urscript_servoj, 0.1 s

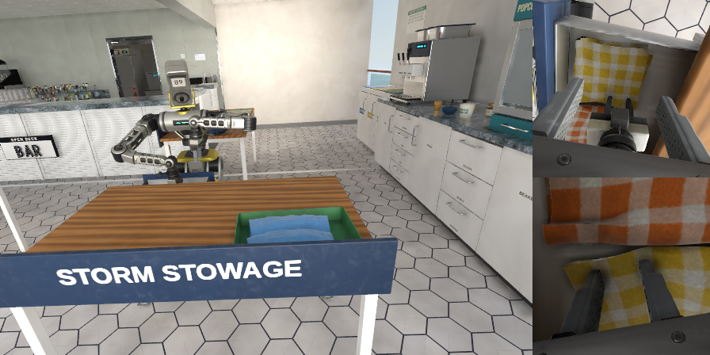R joints 66 22 -100 107 63 -80 -5, 327 -33 687, 0 0 -100, -100 -7 0, 35. L joints 91 45 -82 132 96 -92 -3, 305 117 901, 0 -7 -100, 100 -2 0, 70. Torso joints 319. Base. Camera 1817 557 1377, -93 -4 -38, -2 100 -6
servoj([1.1541, 0.3833, -1.7375, 1.8742, 1.0965, -1.3939, -0.0791]) # right
rq_move(174) # right
servoj([1.5880, 0.7791, -1.4383, 2.3113, 1.6807, -1.5994, -0.0545]) # left
rq_move(93) # left
set_torso([0.319])
set_base([0.000, 0.000, 0.0000])

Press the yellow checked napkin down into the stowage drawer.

servoj([1.1787, 0.3899, -1.7156, 1.9051, 1.1261, -1.4240, -0.0696]) # right
